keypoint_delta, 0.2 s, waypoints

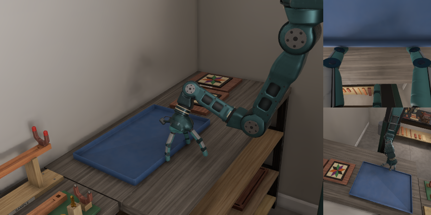R 61 762 1189, 16 98 -11, 91 -10 41, 148, tips 0 -84 153, 74 42 153, -73 42 152. Base. Camera 791, -2 43 90, 100 5 0

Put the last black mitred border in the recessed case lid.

R500485499497499501496503503t500499499i501501500m500500500 B501500500
